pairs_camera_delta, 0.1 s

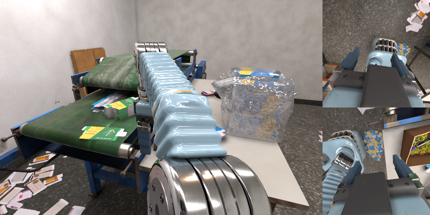R -25 89 488, 0 92 39, 31 -37 87, 94. L -494 309 -26, 0 92 39, 31 -37 87, 94. Camera 1175, 0 -92 -39

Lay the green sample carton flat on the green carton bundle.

R: position x=+0 y=-5 z=-2 rotation rx=+0.0 ry=+0.0 rz=+0.1 | L: position x=+0 y=-5 z=-1 rotation rx=+0.1 ry=+0.0 rz=+0.1
